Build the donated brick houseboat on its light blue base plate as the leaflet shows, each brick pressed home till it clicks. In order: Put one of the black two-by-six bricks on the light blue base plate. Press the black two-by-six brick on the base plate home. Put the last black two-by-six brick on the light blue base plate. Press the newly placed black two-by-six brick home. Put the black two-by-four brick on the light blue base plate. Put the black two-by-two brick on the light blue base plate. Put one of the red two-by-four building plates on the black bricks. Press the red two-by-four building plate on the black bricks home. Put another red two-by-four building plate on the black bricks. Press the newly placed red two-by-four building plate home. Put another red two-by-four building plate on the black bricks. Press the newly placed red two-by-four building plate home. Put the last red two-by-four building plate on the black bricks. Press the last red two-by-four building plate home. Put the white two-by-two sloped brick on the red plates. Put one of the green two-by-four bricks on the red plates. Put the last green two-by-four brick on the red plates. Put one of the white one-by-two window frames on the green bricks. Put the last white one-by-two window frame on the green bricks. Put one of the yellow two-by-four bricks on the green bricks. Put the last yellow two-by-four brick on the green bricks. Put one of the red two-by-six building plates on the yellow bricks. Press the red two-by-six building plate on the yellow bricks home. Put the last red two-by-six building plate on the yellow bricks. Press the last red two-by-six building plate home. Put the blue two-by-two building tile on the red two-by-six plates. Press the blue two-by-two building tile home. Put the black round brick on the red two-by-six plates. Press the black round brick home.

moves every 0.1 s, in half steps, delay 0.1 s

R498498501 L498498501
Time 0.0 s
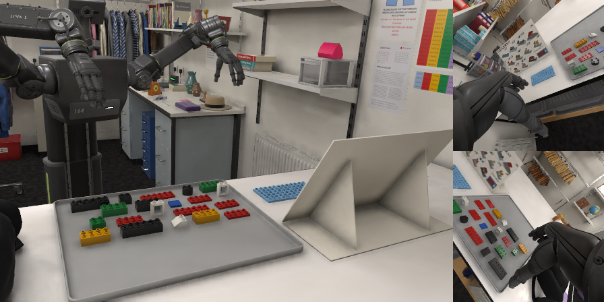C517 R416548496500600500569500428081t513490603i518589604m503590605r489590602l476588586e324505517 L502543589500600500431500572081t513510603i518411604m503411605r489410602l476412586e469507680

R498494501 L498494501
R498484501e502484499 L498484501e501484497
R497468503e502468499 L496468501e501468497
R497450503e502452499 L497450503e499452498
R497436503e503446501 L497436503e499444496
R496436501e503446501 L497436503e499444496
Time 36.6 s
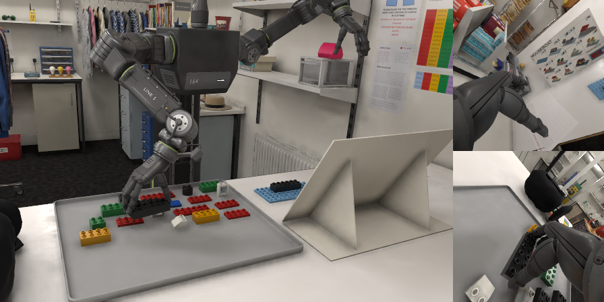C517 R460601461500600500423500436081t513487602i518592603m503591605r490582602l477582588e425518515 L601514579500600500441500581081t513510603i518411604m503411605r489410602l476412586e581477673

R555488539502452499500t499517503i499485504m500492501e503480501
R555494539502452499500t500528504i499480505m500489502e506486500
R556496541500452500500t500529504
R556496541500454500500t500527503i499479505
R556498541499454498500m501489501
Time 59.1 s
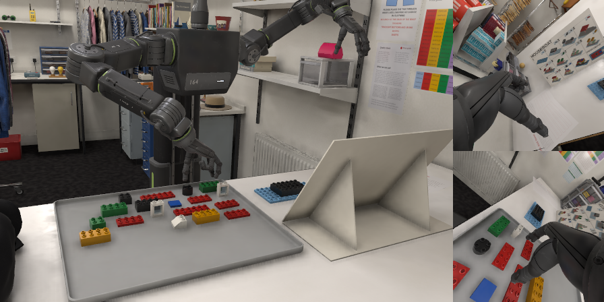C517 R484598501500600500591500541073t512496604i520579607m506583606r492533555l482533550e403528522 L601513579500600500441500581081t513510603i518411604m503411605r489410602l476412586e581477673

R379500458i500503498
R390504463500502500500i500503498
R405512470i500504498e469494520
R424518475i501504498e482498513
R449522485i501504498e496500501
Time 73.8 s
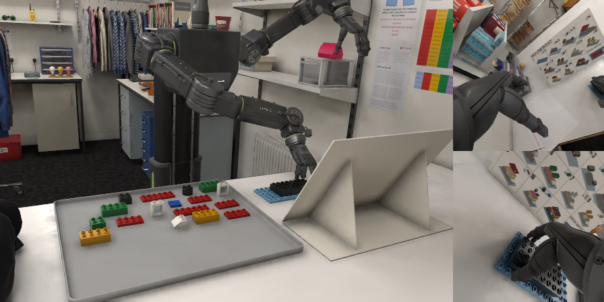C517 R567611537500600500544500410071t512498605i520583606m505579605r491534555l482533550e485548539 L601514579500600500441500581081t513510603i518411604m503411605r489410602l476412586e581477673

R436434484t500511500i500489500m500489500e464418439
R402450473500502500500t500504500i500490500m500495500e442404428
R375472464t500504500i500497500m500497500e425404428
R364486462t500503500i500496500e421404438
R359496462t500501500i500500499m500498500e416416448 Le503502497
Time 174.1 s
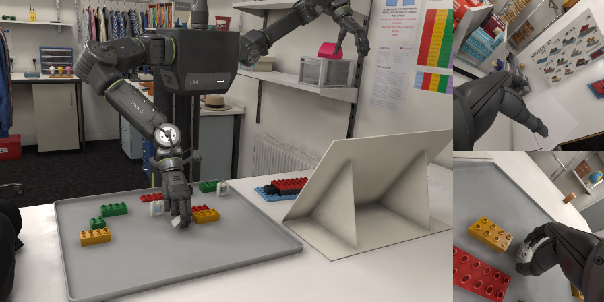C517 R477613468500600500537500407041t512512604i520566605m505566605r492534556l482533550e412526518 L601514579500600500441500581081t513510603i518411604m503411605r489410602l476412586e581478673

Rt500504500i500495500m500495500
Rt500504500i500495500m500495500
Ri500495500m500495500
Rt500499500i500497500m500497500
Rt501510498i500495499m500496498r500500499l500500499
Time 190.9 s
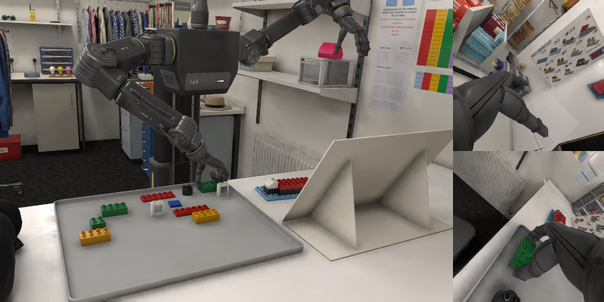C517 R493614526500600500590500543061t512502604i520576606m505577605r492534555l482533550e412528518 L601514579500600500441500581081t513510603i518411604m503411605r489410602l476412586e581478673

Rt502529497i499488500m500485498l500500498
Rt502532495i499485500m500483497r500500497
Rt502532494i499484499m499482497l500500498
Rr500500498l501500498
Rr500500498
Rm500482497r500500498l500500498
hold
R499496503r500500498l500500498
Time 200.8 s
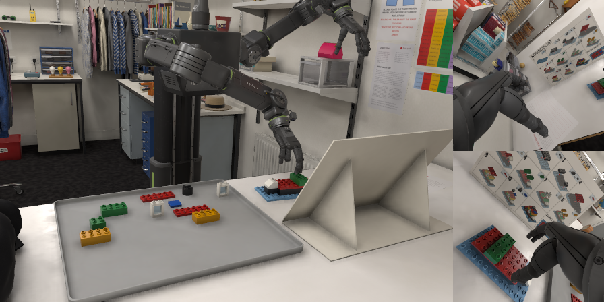C517 R550596528501600499548499412074t512496604i520582605m505582605r492534555l482533550e475524525 L601514579500600500441500581081t513510603i518411604m503411605r489410602l476412586e581478673

R363500449503454501500e349468451
R364502451503452501500
R364502451503452501500
R364504451501452502500
R364504451500454500500e338498508
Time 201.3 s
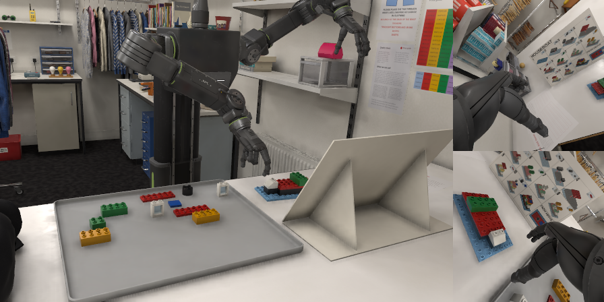C517 R522596517500600500575500434074t512496604i520582605m505582605r492534555l482533550e442518514 L601514579500600500441500581081t513510603i518411604m503411605r489410602l476412586e581477674

R366504451500454500500e340512523
R365502449503454501500e343516536
R365502449503454501500e356516544
R365502449500454500500e374512550
R367502448500454500500e390516555
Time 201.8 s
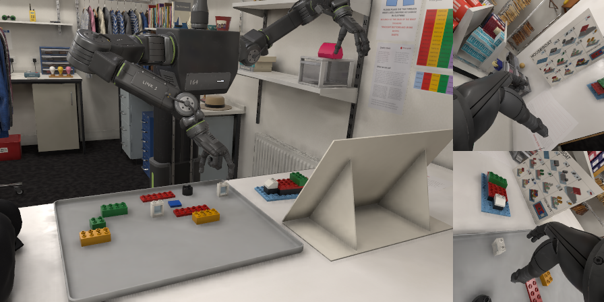C517 R494597506500600501593501463074t512496604i520582605m505582605r492534555l482533550e408519519 L601513579500600500441500581081t513510603i518411604m503411605r489410602l476412586e581478673

R367502448500454500500
R367502448500452500500
R367502450502452499500
R367502450501452497500
R370500451501452497500
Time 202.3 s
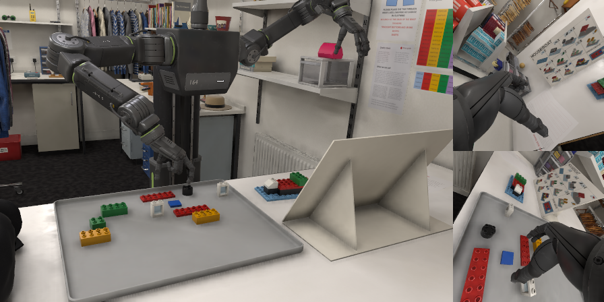C517 R466598495499600500600501496074t512496604i520582605m505582605r492534555l482533550e388522530 L601513579500600500441500581081t513510603i518411604m503411605r489410602l476412586e581478673

R370502451499454498500
R375508453500454500500
R383516457501458502500
R403528464501462502500
R427540472501468502500
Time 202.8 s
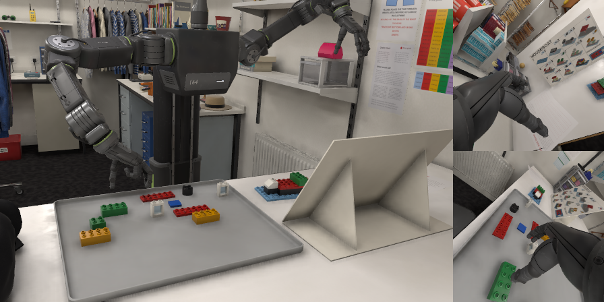C517 R440600484501600500596499528074t512496604i520582605m505582605r492534555l482533550e385524533 L601513579500600500441500581081t513510603i518411604m503411605r489410602l476412586e581478673

R456544485501476502500e538512471
R476538494501482502500
R491524499
hold
hold
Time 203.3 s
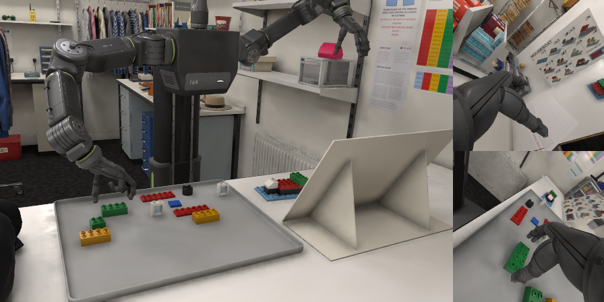C517 R432607481500600501591499542074t512496604i520582605m505582605r492534555l482533550e391527528 L601514579500600500441500581081t513510603i518411604m503411605r489410602l476412586e581478673

hold
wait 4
R501498504
hold
R501498504
hold
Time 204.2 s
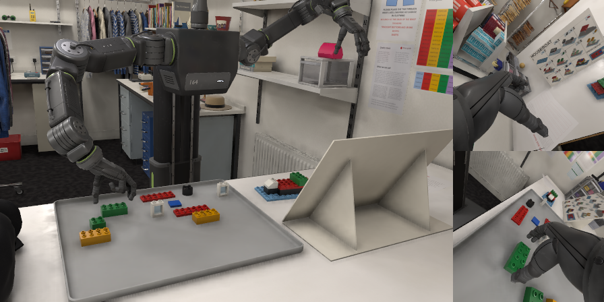C517 R432608481500600501591500542074t512496604i520582605m505582605r492534555l482533550e391527528 L601514579500600500441500581081t513510603i518411604m503411605r489410602l476412586e581478673

hold
R501506502
R502516499498500501500
R502524499
R500526500
R498522501
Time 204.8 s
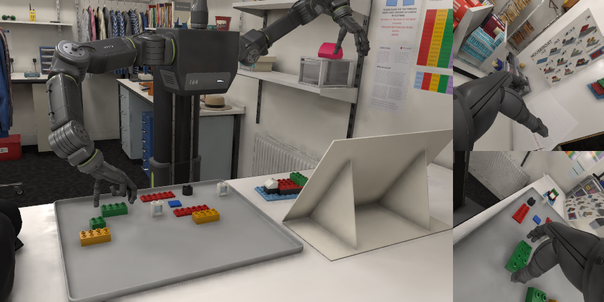C517 R432610481500600500591500542074t512496604i520582605m505582605r492534555l482533550e392528528 L601514579500600500441500581081t513510603i518411604m503411605r489410602l476412586e581478673

R499516503
R501508502
hold
hold
Rt500505500i500497500m500498500
Rt500507500i500495500m500495500
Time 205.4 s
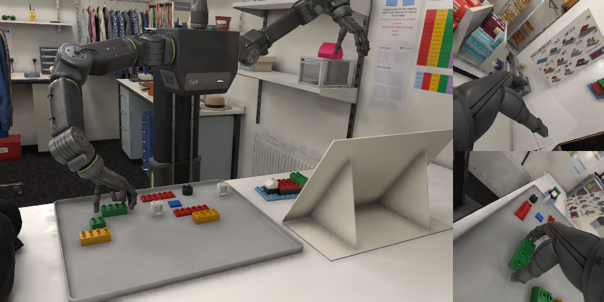C517 R432613480500600500591500542073t512496604i520582605m505582605r492534555l482533550e394529527 L601514579500600500441500581081t513510603i518411604m503411605r489410602l476412586e581478673

Ri500495500
Rt500506500i500495500m500495500
Rt500506500i500495500m500495500
Rt500502500i500499500m500495500
Rt501508501i500497501m500498500
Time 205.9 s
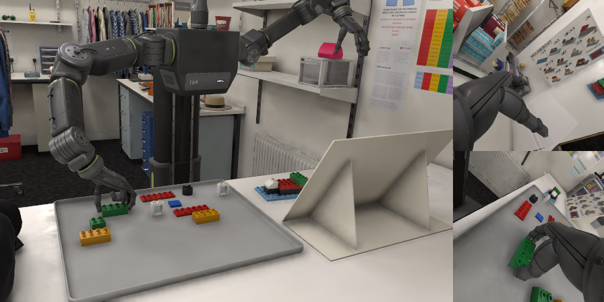C517 R432613480500600500591500542061t512503604i520576605m505576606r492534555l482533550e394529527 L601514579500600500441500581081t513510603i518411604m503411605r489410602l476412586e581478673

Rt501521499i499491500m500493499r500500498l501500498
Rt502532496i499485500m500487498
Rt502533494i499483499m500485497r500500497
Rm500484497l501500498
Rr500500498
Rr500500498l500500498
Rr500500498l500500498
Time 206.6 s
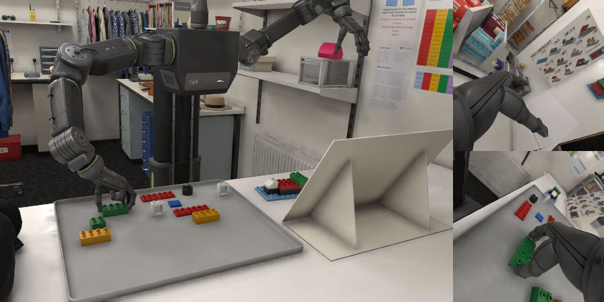C517 R432613480500600500591500542058t513506605i520576605m505576605r492534551l483533546e394529527 L601514579500600500441500581081t513510603i518411604m503411605r489410602l476412586e581478673

hold
Rr500500498l500500498
hold
R499486503
R500468504499502498500r500501499l500501499
R504444505499510498500
R514426510500518500500
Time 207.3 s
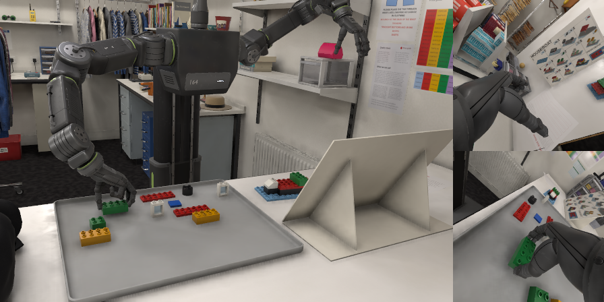C517 R432611480500600500591500542058t513506605i520576605m505576605r492534548l482534543e393529527 L601514579500600500441500581081t513510603i518411604m503411605r489410602l476412586e581478673

R540420521500530500500
R570426531500538500500r500501499l500501500
R596448543500544500500
R610468548502546499500
R617486549501548497500
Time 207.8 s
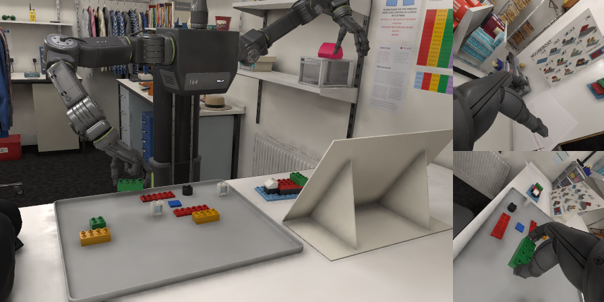C517 R444597486499600499598501519058t513506605i520576605m505576605r492535547l482535543e384523534 L601513579500600500441500581081t513510603i518411604m503411605r489410602l476412586e581477673

R620492551499548498500
R620496551499548498500e524492478 Le500500500
R621496552499546498500e538488466
R621496552499546498500
R621496554499546498500
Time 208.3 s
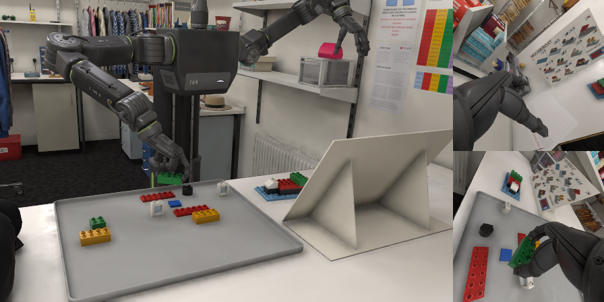C517 R469595496499600500599501484058t513506605i520576605m505576605r492535547l482535543e386522532 L601514579500600500441500581081t513510603i518411604m503411605r489410602l476412586e581477673

R621496552499546498500
R621496552499546496500
R622496550499548496500
R622498550499548496500
R620498551499548498500e629526455
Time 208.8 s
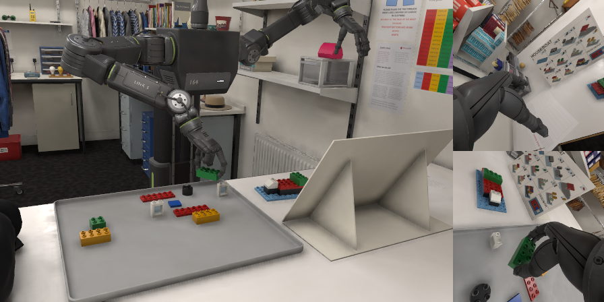C517 R495595506499600500588501452058t513506605i520576605m505576605r492535547l482535543e402522522 L601514579500600500441500581081t513510603i518411604m503411605r489410602l476412586e581477673

R620498551499548498500e642524463
R621496552499548498500
R621496552499548498500
R619498553500546500500e663522500
R616498552498546501500e668502513
